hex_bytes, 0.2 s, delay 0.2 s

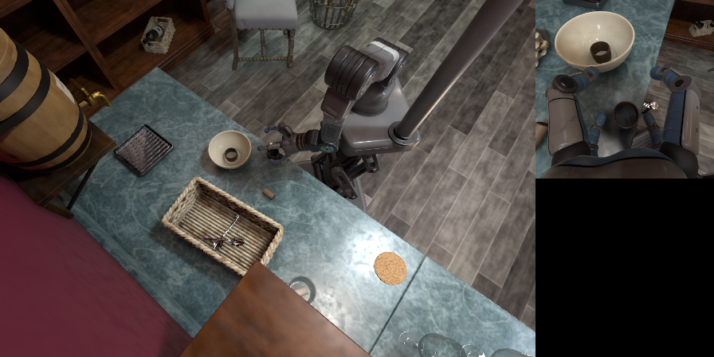R 7 877 526, -77 58 25, 61 59 53, 90, tips 0 -52 123, 51 0 123, 0 52 123, -52 0 123. Camera 942, 0 91 41, 100 0 0

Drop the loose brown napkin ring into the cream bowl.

7D482D83B800800800632800882800788800800800795800872800800
